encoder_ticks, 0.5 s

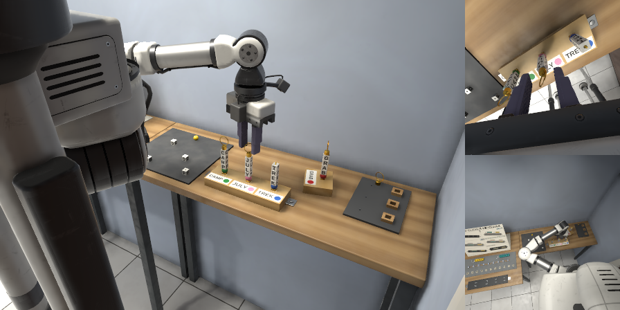R joints -68 90 81 129 84 97 130, 611 26 926, 0 0 -100, -18 -98 0, 33. Torso joints 616. Base. Camera 50 -386 1323, 66 54 -52, 63 -77 -1
1272,3072,2968,3511,3006,3151,3522,33,616,0,0,2048

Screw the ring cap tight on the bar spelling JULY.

1265,3099,2985,3511,2992,3119,2788,33,617,0,0,2048
